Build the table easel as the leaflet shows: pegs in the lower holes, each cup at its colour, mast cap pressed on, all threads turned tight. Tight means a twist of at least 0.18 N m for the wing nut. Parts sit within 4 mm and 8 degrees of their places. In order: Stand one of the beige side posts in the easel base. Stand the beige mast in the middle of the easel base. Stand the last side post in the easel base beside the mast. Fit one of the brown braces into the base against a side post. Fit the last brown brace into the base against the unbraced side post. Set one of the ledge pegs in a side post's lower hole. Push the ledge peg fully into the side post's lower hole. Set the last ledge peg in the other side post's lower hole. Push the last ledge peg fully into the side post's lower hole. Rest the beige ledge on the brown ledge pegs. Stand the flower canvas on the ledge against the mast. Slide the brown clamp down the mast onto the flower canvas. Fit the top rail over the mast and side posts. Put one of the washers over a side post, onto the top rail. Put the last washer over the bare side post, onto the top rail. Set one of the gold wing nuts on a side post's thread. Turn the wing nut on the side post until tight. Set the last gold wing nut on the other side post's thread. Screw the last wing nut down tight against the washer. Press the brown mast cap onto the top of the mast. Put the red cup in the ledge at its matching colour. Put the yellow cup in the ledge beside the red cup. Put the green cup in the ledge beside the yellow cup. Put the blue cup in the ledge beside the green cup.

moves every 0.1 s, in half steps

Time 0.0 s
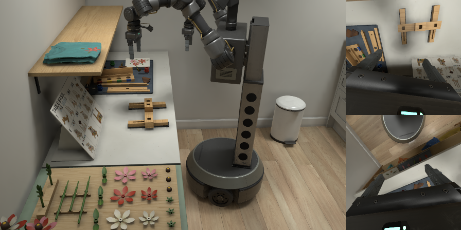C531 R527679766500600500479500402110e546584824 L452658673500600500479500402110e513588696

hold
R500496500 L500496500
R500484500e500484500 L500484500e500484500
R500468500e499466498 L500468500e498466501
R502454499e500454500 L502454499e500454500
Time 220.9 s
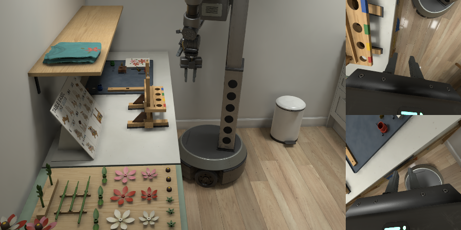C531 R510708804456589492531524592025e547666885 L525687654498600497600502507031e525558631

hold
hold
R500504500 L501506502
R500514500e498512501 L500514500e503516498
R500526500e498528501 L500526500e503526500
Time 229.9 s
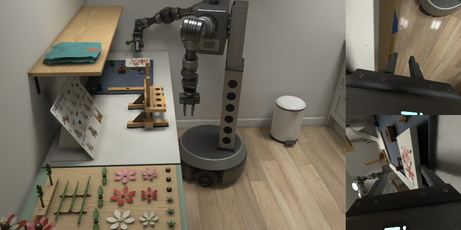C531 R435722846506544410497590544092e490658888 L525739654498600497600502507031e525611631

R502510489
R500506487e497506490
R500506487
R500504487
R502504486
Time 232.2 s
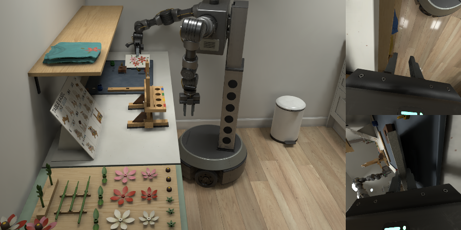C531 R435724839506544411497590544015e490661887 L525739654498600497600502507031e525611631

R499466506498498501500
R500454510
R500456510
R500468507
R500482503
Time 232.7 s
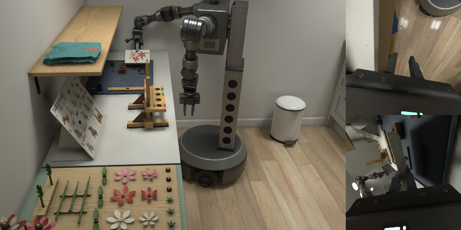C531 R435715841506544410496590544015e491656891 L525739654498600497600502507031e526611631

hold
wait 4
R501500502
hold
hold
hold
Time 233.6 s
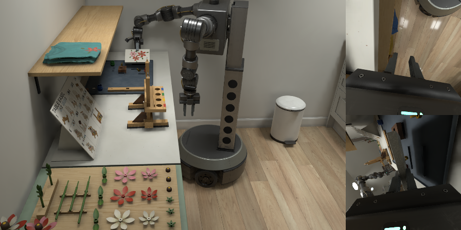C531 R435714841506544410496590544015e491655891 L525739654498600497600502507031e525611631

R502496499e498500494 L500496500
R502486499e498490494 L500488500e500490500
R500474500e499476498 L500476500e500476500
R501462502e501464502 L501464502e500464500
R501452502e501458504 L501452502e501454502
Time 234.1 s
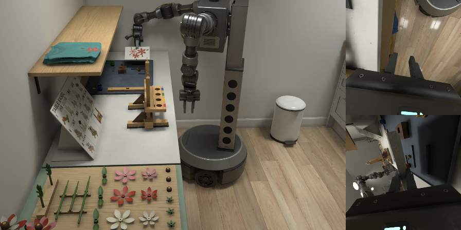C531 R435708841506544410496590544015e491651891 L525733654498600497600502507031e525606631

R500448500e502456506 L501448502e500448503
R500456500e501460502 L500456500e500456500
R502462499e500462500 L500462500e500464500
R502460499e500460500 L500460500e500460500
R502456499e500458500 L502458499e500460500
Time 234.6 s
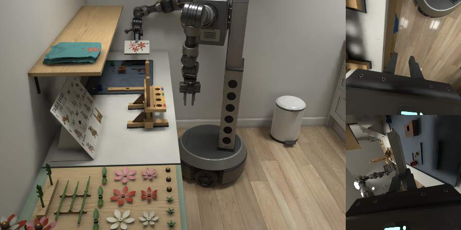C531 R435696841506544410496590544015e491640892 L525722654498600497600502507031e526594631

R501456502e500458500 L502458499e500460500
R500456500e500458500 L500458500e500458500
R500462500e500462500 L500462500e500462500
R500462500e500462500 L500462500e500462500
R500460500e500462500 L500462500e500462500
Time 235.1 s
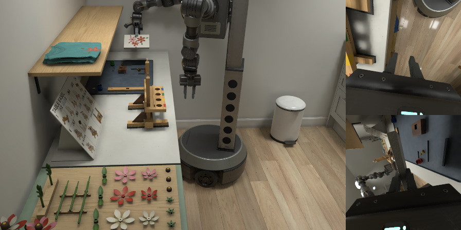C531 R435686841506544410496590544015e491629892 L525711654498600497600502507031e526583631

R500462500e500462500 L500462500e500464500
R500462500e500462500 L501462502e499464498
R501460502e500460500 L500460500e500462500
R503462500e499462498 L500462500e499464498
R502470499e498464494 L500470500e499472496
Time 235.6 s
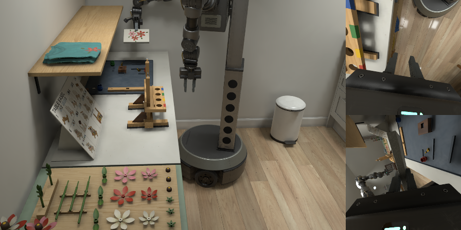C531 R435676841506544410496590544015e491619892 L525701654498600497600502507031e525573631

R502482499e498476494 L501482502e499484496
R500492500 Le503496498
hold
R498498501
hold
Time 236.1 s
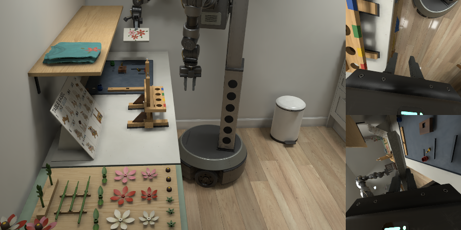C531 R435674841506544410496590544015e491616891 L525700654498600497600502507031e526571631

hold
R507502492496500501500 L497500510503496498507
R515506481491500502500 L495500524508492494500
R529516465486500501500 L488498547514486489500
R542522453480500503500 L482496569521478484500
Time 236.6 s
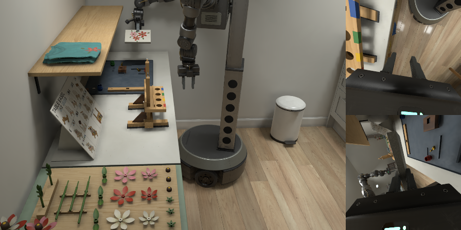C531 R440677836506537407495593537015e494621893 L523700661504600505599496515038e525572631

R556530438474500505500 L478496590527472479500
R566532428469500506500 L476496604535468476500
R571536421469500506500 L472496609536466475500
R570536420468500507500 L471496607536466475500
R571536418466500505500 L469496609536466475500
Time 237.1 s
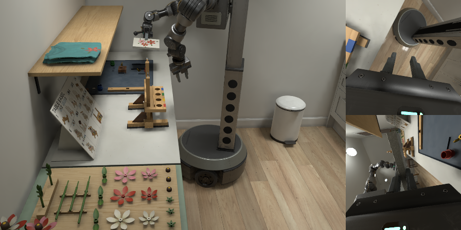C531 R456686816505512401490599512015e510647896 L516699688518591538587467537038e523585629

R571536421466500505500 L468494610536464475500
R572538420466500505500 L466492611536464475500
R569536422466500505500 L467492608535466476500
R567536426469500506500 L467492608535466476500
R560532434474500505500 L465492607536466475500
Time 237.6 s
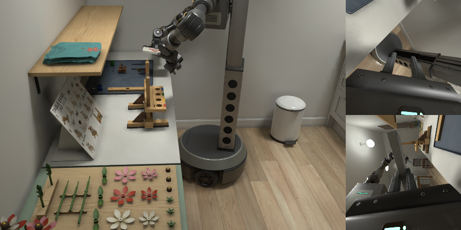C531 R474696796505483402485597483015e522665885 L508697717520569570562436545038e523606629

R545524451481500502500 L465490607537466477500
R530514470488500501500 L464490608537464477500
R513506488494500502500 L463490606535464476500
R505502496 L463490606535464476500
L464490598533466477500
